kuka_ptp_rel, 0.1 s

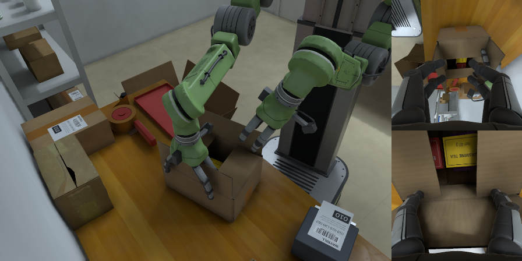R joints -12 57 8 25 34 -108 -43, 682 -69 872, 0 0 -100, 0 100 0, 126, tips 18 -71 147, 18 73 147, -18 74 146, -18 -74 147. L joints -7 6 57 60 86 -150 -101, 556 44 988, 7 -39 -92, 100 0 8, 44, tips 19 30 147, 18 -30 146, -18 -30 147, -18 31 147. Torso joints 710. Base. Camera 1056 298 1536, -54 -49 -69, -62 78 -7

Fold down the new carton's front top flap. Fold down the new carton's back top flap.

R: PTP_REL {A1 0.00, A2 -0.26, A3 0.27, A4 0.15, A5 0.10, A6 -0.20, A7 0.09}
R: GRIP(113.5)
L: PTP_REL {A1 -1.47, A2 -3.44, A3 1.43, A4 3.61, A5 -1.67, A6 0.31, A7 0.99}
L: GRIP(44.5)
